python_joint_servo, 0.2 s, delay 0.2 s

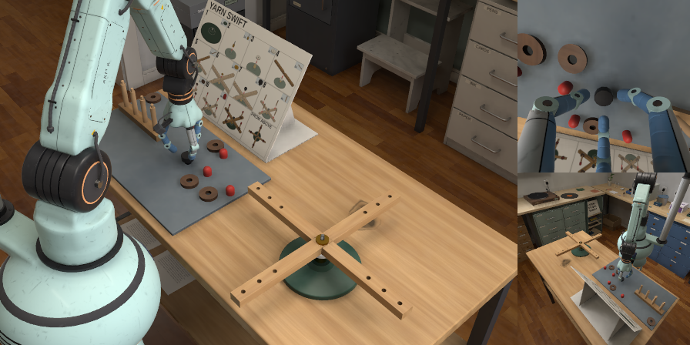R joints -12 28 122 -3 26 -48, 399 88 59, 0 -1 -100, 45 89 -1, 47, tips 0 -32 147, 27 15 146, -27 16 147. Torso joints 317. Base. Camera -504 -771 1039, 62 44 -65, 57 -82 -1
arm.servo_j([-0.217, 0.482, 2.125, -0.050, 0.462, -0.844])
arm.gripper.move(0.047)
arm.move_thumb(0.000, -0.032, 0.147)
arm.move_index(0.027, 0.015, 0.146)
arm.move_middle(-0.027, 0.016, 0.147)
torso.move(0.317)
base.move(0.000, 0.000, 0.000)

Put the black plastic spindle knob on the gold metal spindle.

arm.servo_j([-0.216, 0.540, 2.122, -0.056, 0.406, -0.838])
arm.move_index(0.028, 0.015, 0.147)
arm.move_middle(-0.028, 0.016, 0.147)
